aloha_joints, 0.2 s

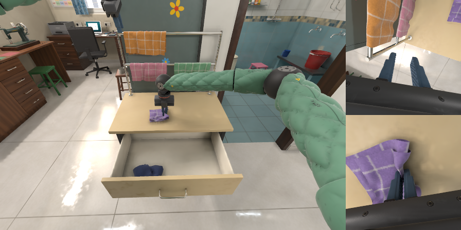R joints 90 19 -102 87 -89 77 -114, 825 53 815, 0 2 -100, 3 -100 -2, 5. L joints 117 38 -99 78 94 -86 -49, 957 263 1253, 36 1 -93, -93 -3 -36, 30. Torso joints 592. Base. Head 0 39. Camera 151 2 1362, 77 0 -64, 0 -100 0
[2.041, 0.664, -1.725, 1.363, 1.649, -1.495, -0.854, 0.27, 1.578, 0.339, -1.787, 1.519, -1.553, 1.339, -1.992, 0.04, 0.592, 0.000, 0.000, 0.000, 0.002, 0.680]

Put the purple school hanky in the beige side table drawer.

[2.042, 0.664, -1.724, 1.365, 1.649, -1.495, -0.853, 0.27, 1.593, 0.336, -1.778, 1.521, -1.542, 1.357, -1.988, 0.06, 0.592, 0.000, 0.000, 0.000, 0.002, 0.680]
